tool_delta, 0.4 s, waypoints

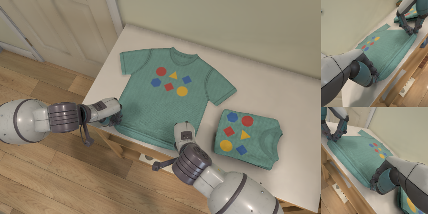R 22 942 260, 0 100 0, 2 0 100, 0, tips 22 46 154, 31 64 155, 6 62 153. L -229 942 355, 1 100 0, -69 1 -72, 0, tips 21 -49 153, 31 -64 155, 6 -63 154. Base. Camera 1743, -5 92 40, 100 6 0

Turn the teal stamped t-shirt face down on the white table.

R501499484501500500501t504536484i498477489m501491495 L499501484499500500500t505466484i498523489m501510495
